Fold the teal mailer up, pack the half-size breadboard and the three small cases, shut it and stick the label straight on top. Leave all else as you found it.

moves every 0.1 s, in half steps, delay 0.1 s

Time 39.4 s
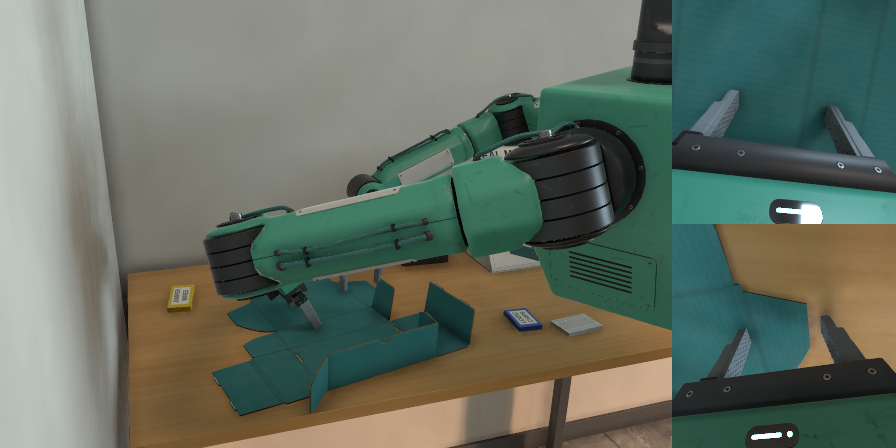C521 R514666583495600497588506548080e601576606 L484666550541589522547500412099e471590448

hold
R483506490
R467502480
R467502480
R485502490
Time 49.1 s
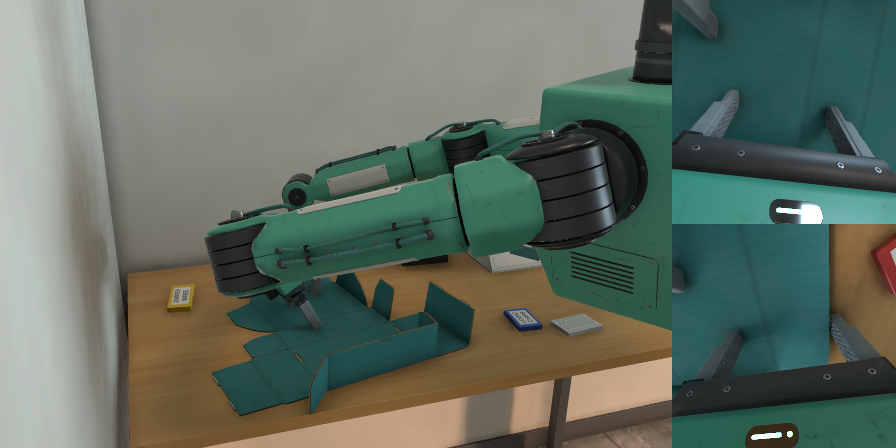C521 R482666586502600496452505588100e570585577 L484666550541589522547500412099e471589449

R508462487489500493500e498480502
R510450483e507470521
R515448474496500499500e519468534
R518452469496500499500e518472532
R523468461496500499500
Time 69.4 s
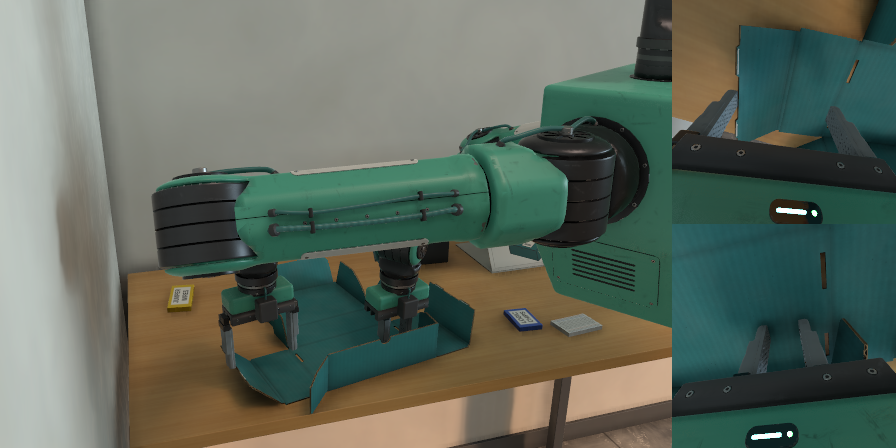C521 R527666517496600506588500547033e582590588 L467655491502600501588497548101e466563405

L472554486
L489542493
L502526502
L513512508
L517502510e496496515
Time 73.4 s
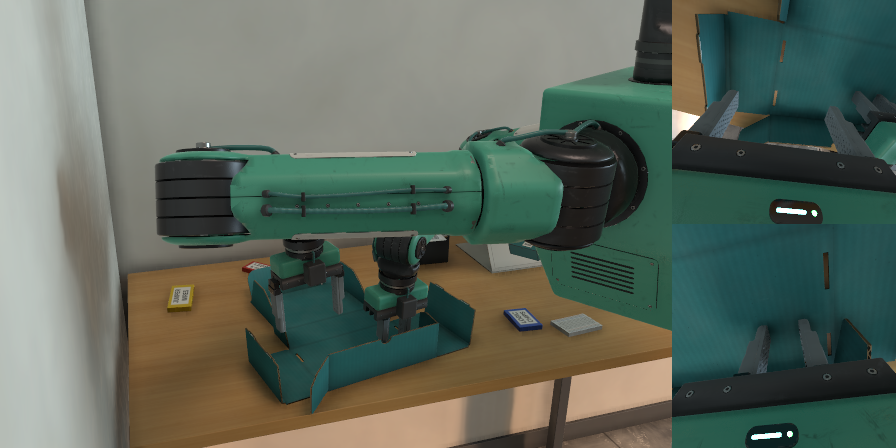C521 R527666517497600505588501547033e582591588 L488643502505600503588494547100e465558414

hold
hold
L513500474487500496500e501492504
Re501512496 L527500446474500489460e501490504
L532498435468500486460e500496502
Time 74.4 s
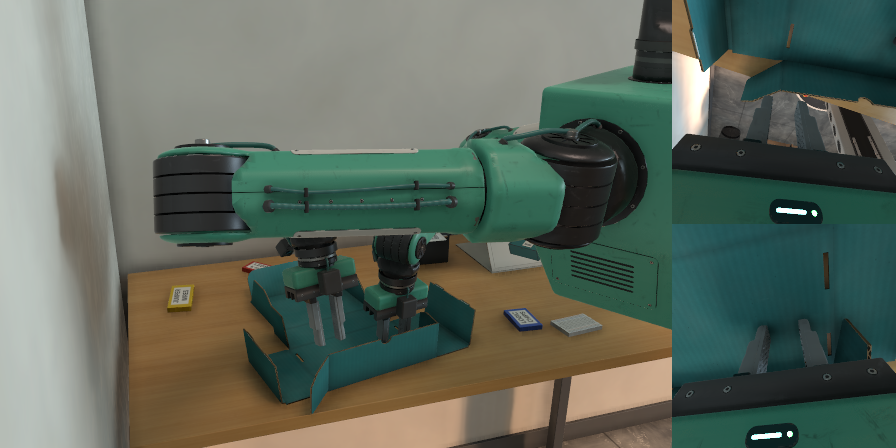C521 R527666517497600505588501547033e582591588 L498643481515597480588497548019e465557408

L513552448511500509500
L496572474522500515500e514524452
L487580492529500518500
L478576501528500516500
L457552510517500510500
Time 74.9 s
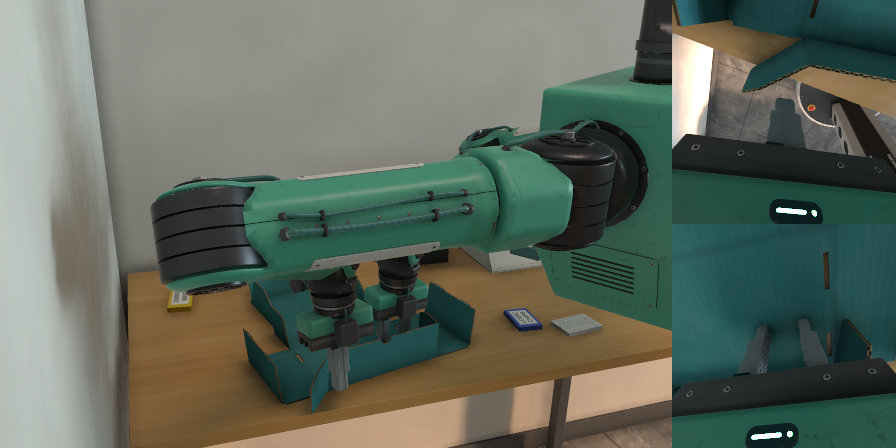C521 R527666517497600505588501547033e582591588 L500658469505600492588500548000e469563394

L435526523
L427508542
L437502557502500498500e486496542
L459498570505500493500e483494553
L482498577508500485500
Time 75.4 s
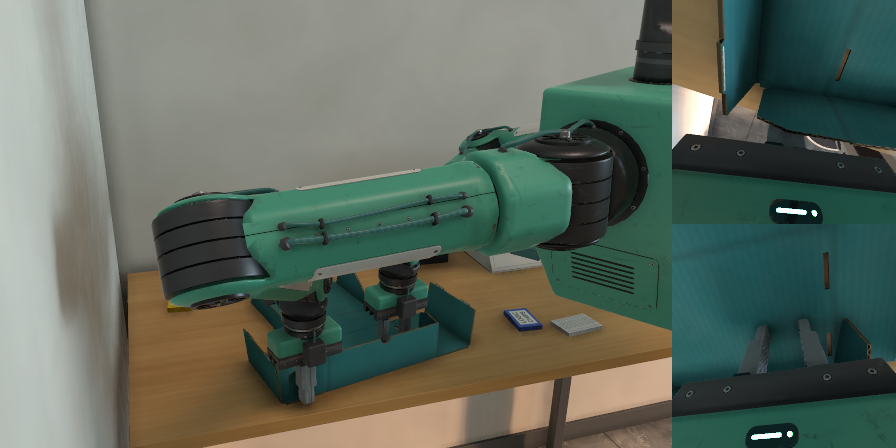C521 R527666517497600505588501547033e582591588 L485665477501600500588499548000e469565396

L511498577513500476500
L532498570516500472500
L554500553518500469500
L569500535516500470500
L578498512513500476500e503518494
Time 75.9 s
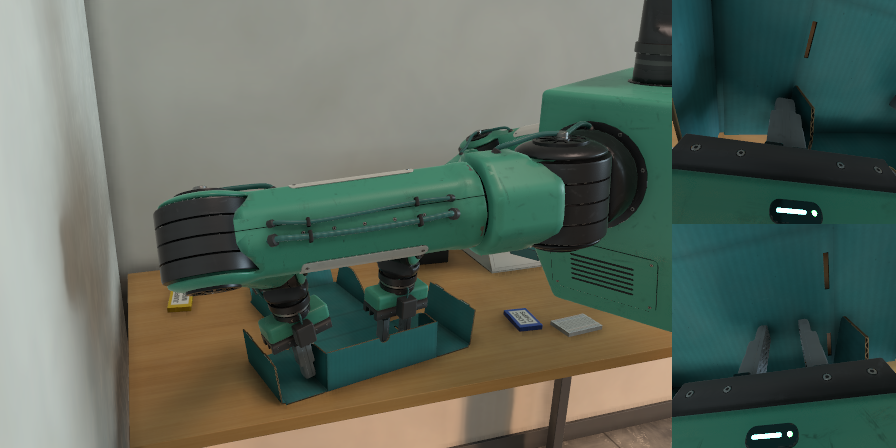C521 R527666517497600505588501547033e582591588 L489665495522597512585476546000e466568406

L572498494508500487500e503506492
L522500497
L465500509499500504500
L432500505492500513500
L432500491489500522500
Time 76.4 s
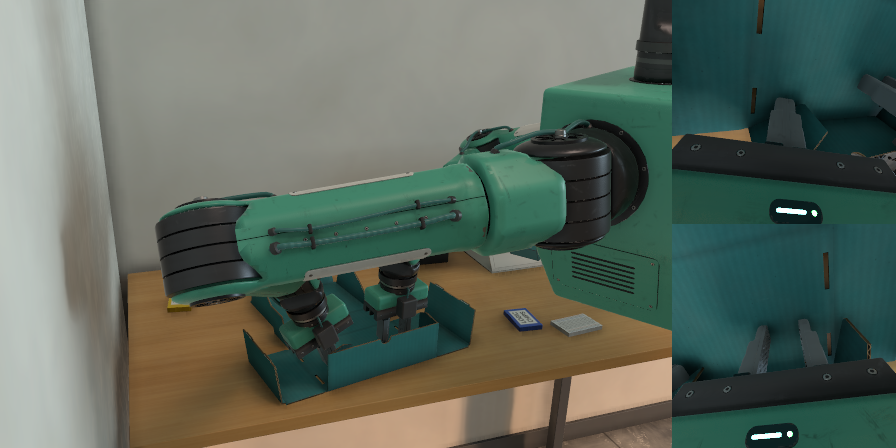C521 R527666517497600505588501547033e582591588 L497665496531594517582465544000e466570406

L444500471487500526500
L452492462485500524500
L469454468484500516500e499462494
L482414486483500506540
L485398512480502499540
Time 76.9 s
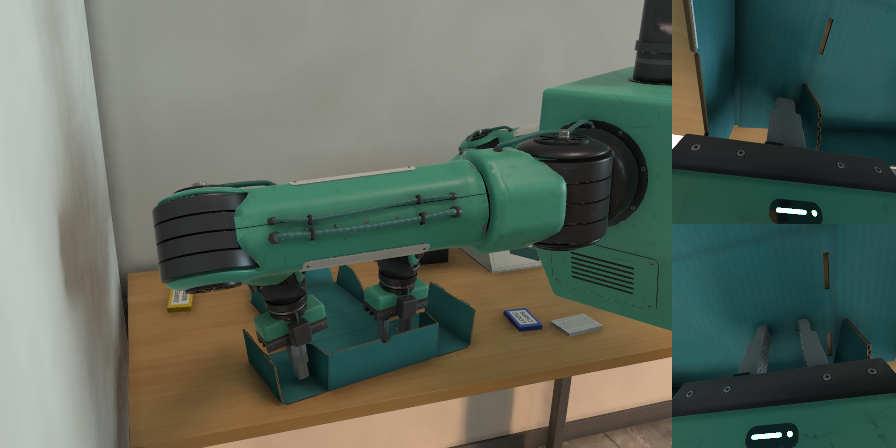C521 R527666517497600505588500547033e582591588 L484661490513599506587486547000e466565404

L483408539479502497540
L479440569477502497500
L476474592477502497500e488486635
L476492604477502497500e498494646
L476500606480502499500e508502644
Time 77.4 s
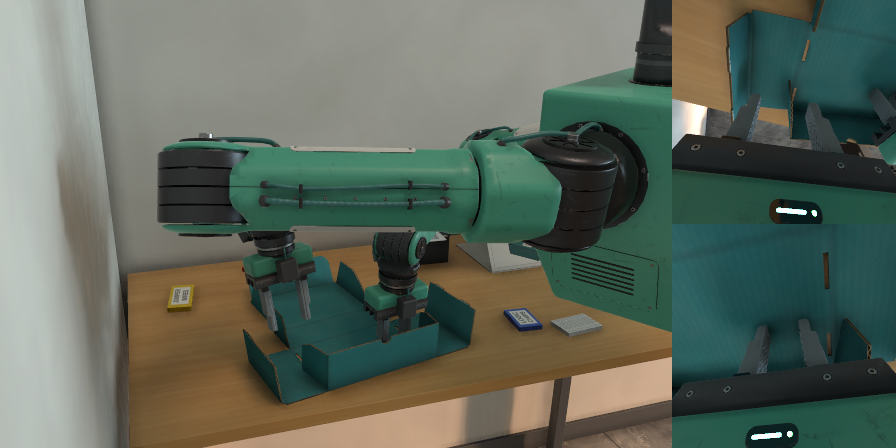C521 R527666517497600505588501547033e582591588 L478643502515598487587493548052e464556422

L477518598480502499500e517520639
L478536588482502498500
L487574554488500500500
L493592523494500501500
L496568503
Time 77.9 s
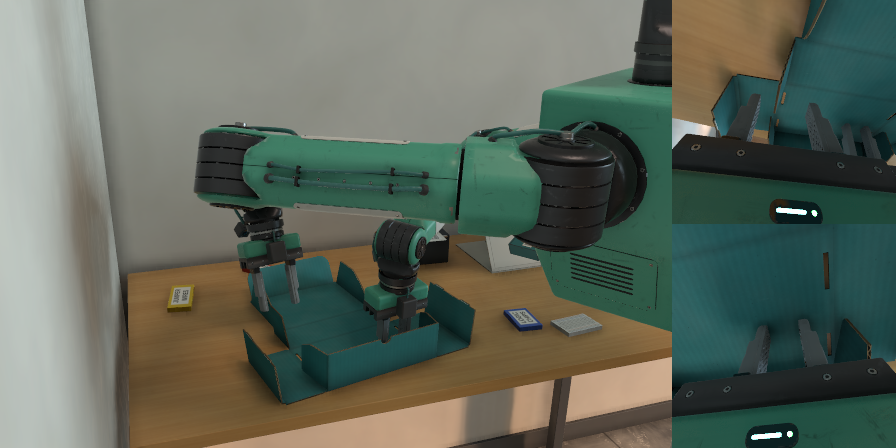C521 R527666517497600505588501547033e582591588 L473650526517594471588499548052e468562455

L500528498
hold
hold
L502500500500500500460
L504500501500500500460
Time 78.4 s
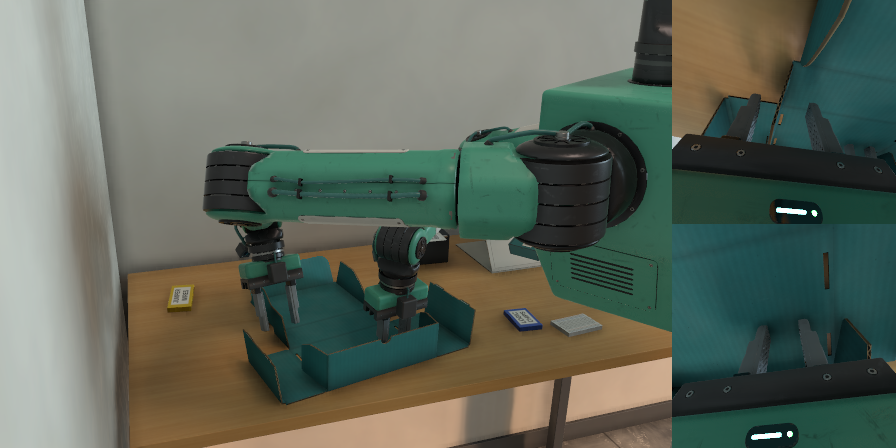C521 R527666517497600505588501547033e582591588 L473659526517594470588500548052e469568458

L504500501500500500460
L502500502500500500473
L502500500
L502498498502500502500
L507492489515500508500e489478467
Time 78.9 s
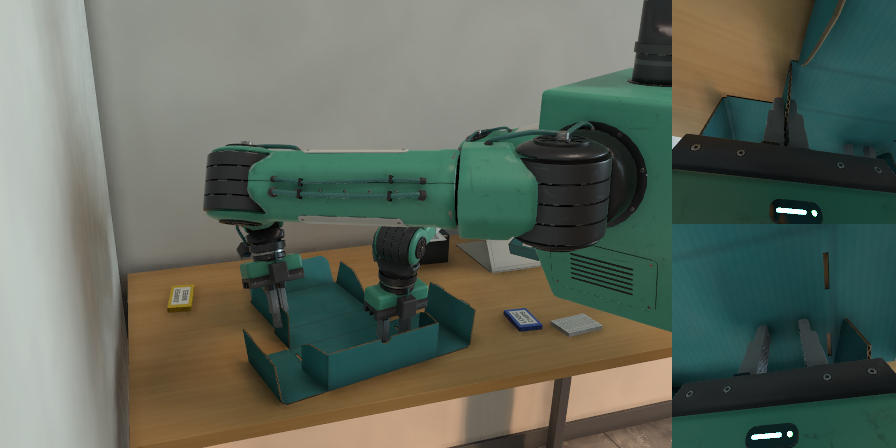C521 R527666517497600505588501547033e582591588 L474659526516594470588500548002e469568458

L511486480526500513500
L516484472532500516500
L522486467532500514500
L525490464530502514500
L529498464530502512500
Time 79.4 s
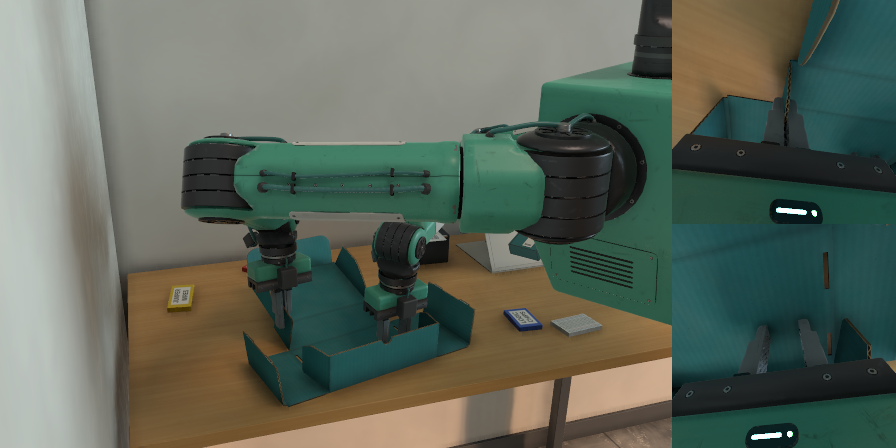C521 R527666516497600504587501548033e582590587 L475657522502600493587501549003e465561442

L531508463530502512500
L533518463530504512500
L533534463528504510500e500524437
L532548465528506510500
L528562470528506510500
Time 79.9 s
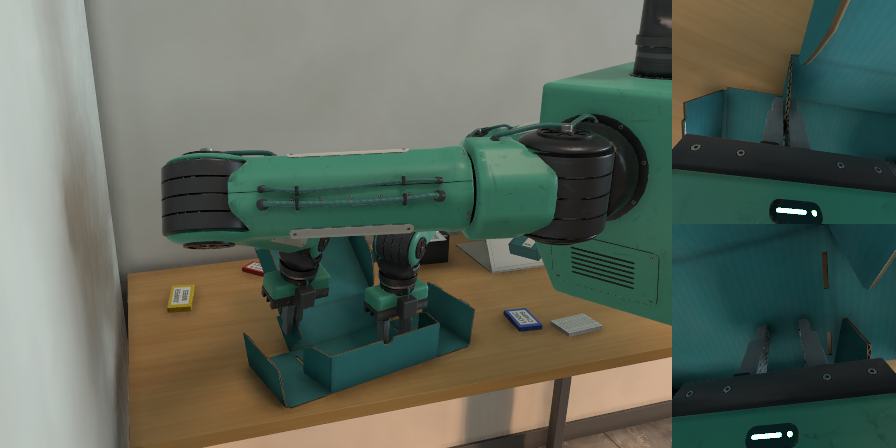C521 R527666516497600505587501549033e582591587 L478656515484596524587502550003e464562421

L525568474527504508500
L520560485514504502500
hold
hold
hold
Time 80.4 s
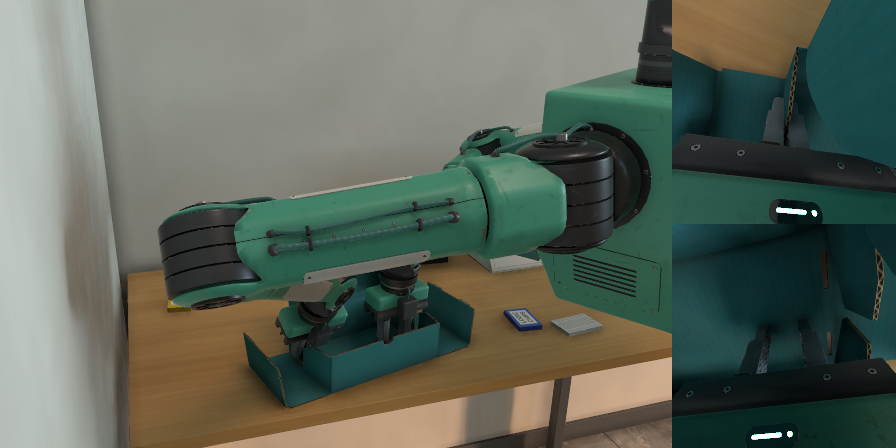C521 R527666516496600505587501548033e582591588 L482663508474586543587501550003e466572408

L512524500495506495500
R505524505 L517522492
R506494501
R508456499e494474503 L518516496
R507426495509502507500e484452500
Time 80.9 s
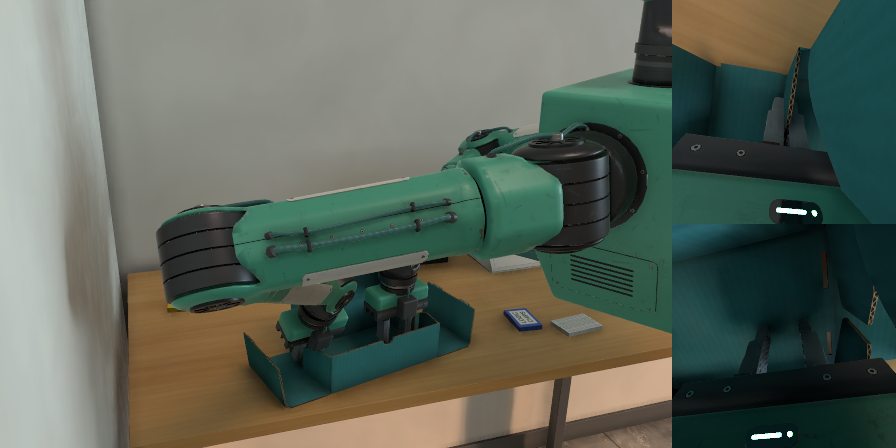C521 R527665516497600505588500548033e582591588 L482665508475587543587500549002e466573408

R505416493518500512512
R503428495526498515500
R500438500531498518500
R502444502533498518500
R507446505535498517500
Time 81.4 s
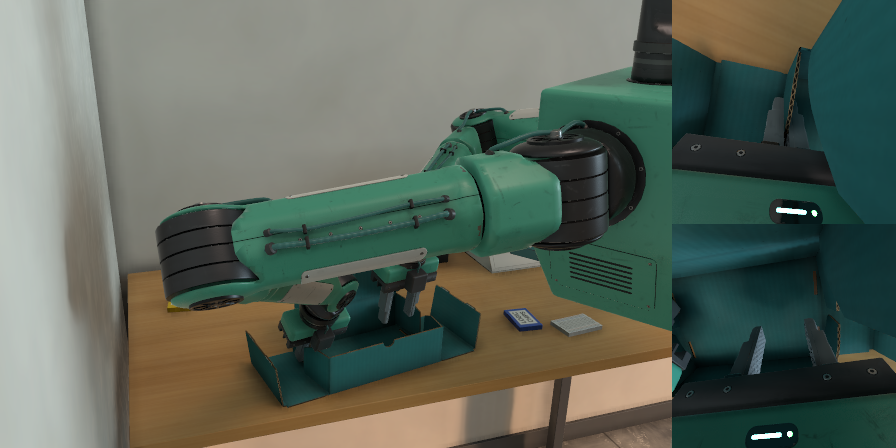C521 R528647516487597522588501548045e576579586 L483665508476587543588500548003e466572408

R514448510535498519500e468446472
R520450513533498520500e472444474
R527454519533498520500e474434473
R530458526533498518500e476424471 Le499502508
R523464537535498517500e477416467 L505512495
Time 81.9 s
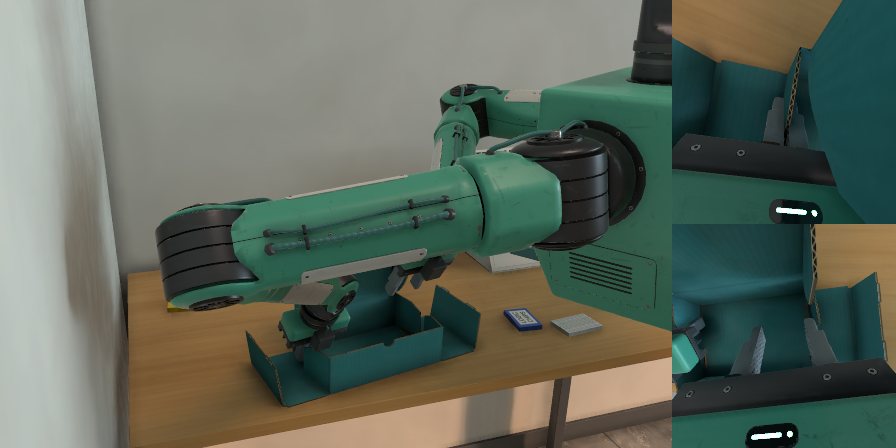C521 R531634519470582549586501550045e568564579 L483665508476587543588500548003e466572408

R511470549532498516500e486420472
R485482569520498511500e511436505
R467492581506500503500
R472496560
R491500523
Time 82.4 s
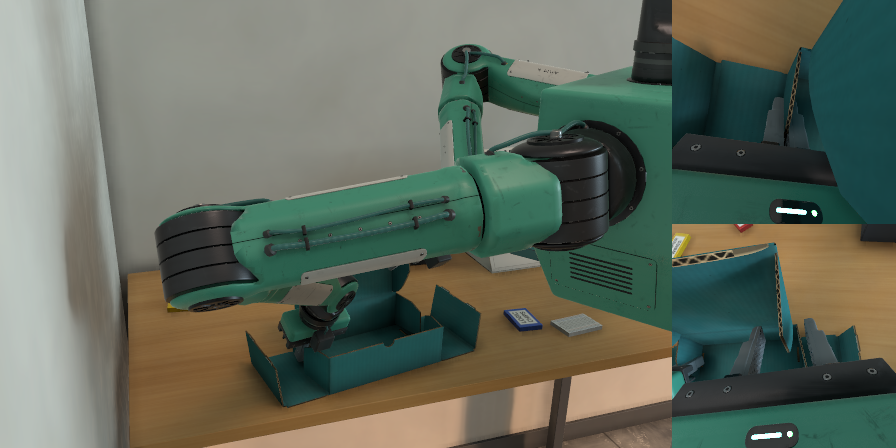C521 R530628533461566564585500552045e568546578 L483665508477587544588500547003e466572408

hold
R501500496500500500460
R502500500500500500460
R502500502500500500460
R502498502500500500477
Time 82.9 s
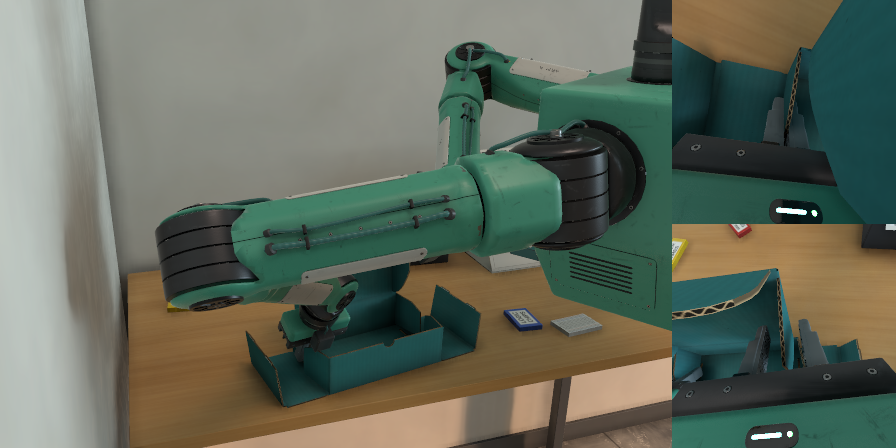C521 R529628536462567564586500552022e570546580 L483665508477587543588500548003e466572408

R499500496
hold
hold
hold
R496502501496498501500
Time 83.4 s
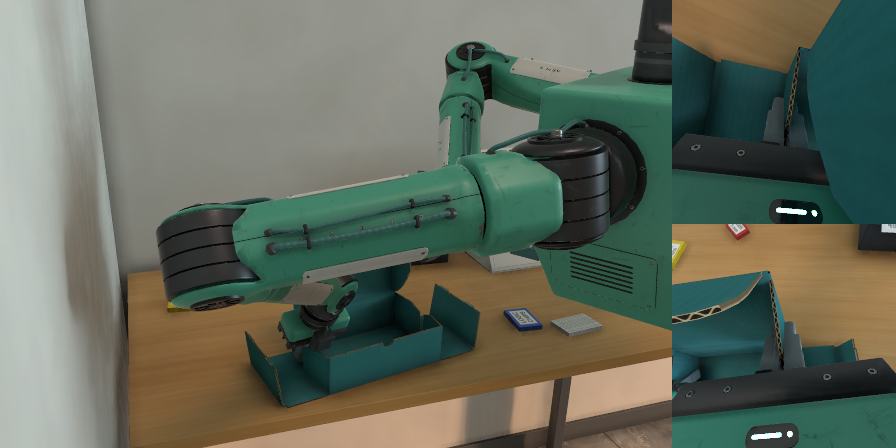C521 R529628537462566565586499551002e570546580 L483665508476587543588500548003e466572407

R488496516485498494500
R478492533474498485500
R472494544467498482500
R472498546465498483500e565498562
R472504546465500483500e560506554
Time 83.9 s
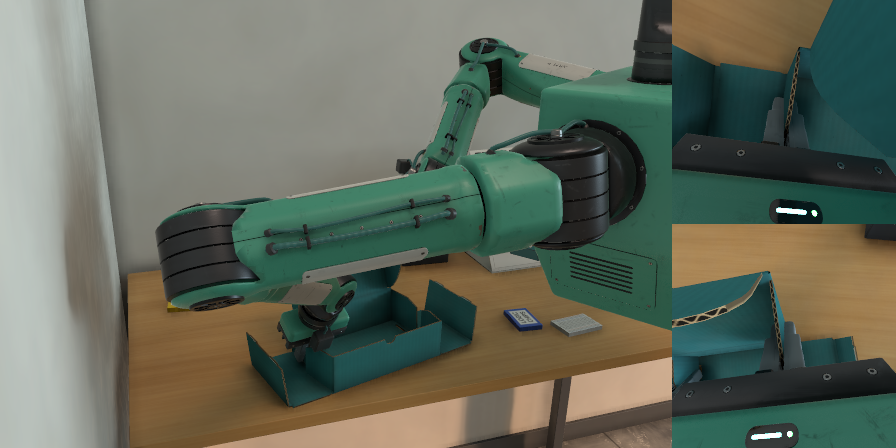C521 R525627543470580551586498552002e578545589 L483665508477587543588499548003e466572407

R474508544466500485500e555516549
R477514541466502485500e546526540
R479520541466502485500e537534531
R479530541466504485500e530542526
R482542543468504484500
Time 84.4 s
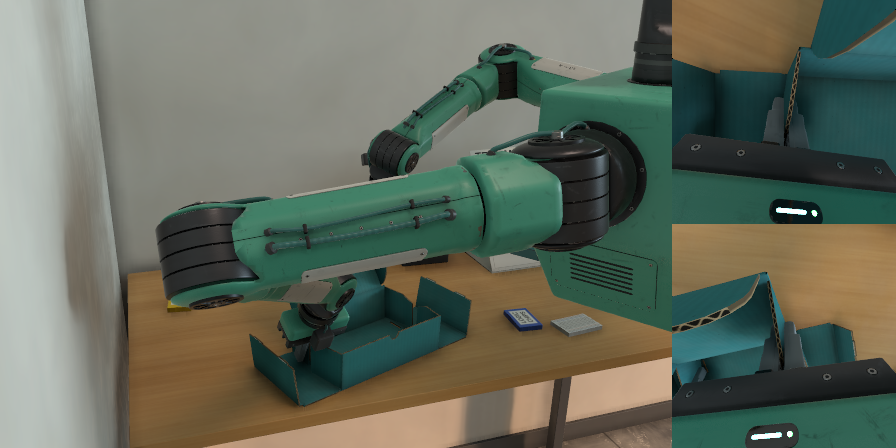C521 R518630553487596523585499553003e591548600 L483665508477588542588500548003e466572408

R483554541470504486500
R488566534472504484500
R493570525473504481500
R498572518473504481500
R499570510472504484500
